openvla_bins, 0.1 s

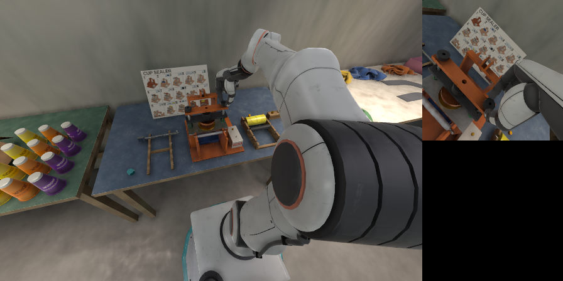R 63 -189 677, -1 62 78, -50 -68 53, 10, tips 16 44 176, 23 89 177, 9 62 91, -14 59 81, -31 59 73. Base. Head -15 50. Camera 658, 0 -64 -77

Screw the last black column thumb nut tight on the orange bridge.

128 128 128 128 138 139 0 128 128 128 128 128 128 128 128 128 128 128 128 128 128 128 128 128 128 128 128
